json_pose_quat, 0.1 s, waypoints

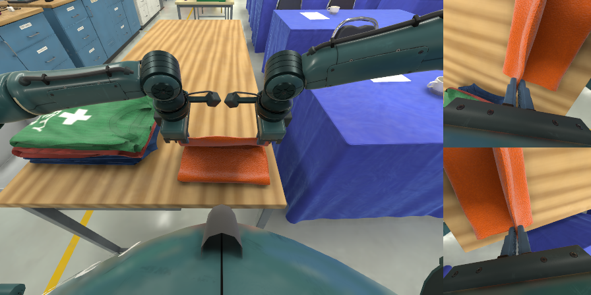R 446 -106 882, 27 -2 -96, 96 1 27, 6. L 451 100 882, 28 0 -96, -96 0 -28, 6. Base. Head 0 48. Camera 108 0 1222, 67 0 -74, 0 -100 0
{"right": {"position": [0.446, -0.106, 0.882], "rotation": [0.101, 0.699, 0.702, 0.089], "gripper": 0.006}, "left": {"position": [0.451, 0.100, 0.882], "rotation": [0.101, -0.699, 0.701, -0.099], "gripper": 0.006}, "base": [0.000, 0.000, 0.000], "head": [0.000, 0.839]}

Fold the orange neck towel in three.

{"right": {"position": [0.424, -0.106, 0.874], "rotation": [0.108, 0.698, 0.701, 0.095], "gripper": 0.007}, "left": {"position": [0.428, 0.100, 0.869], "rotation": [0.108, -0.698, 0.701, -0.105], "gripper": 0.007}, "head": [0.000, 0.831]}
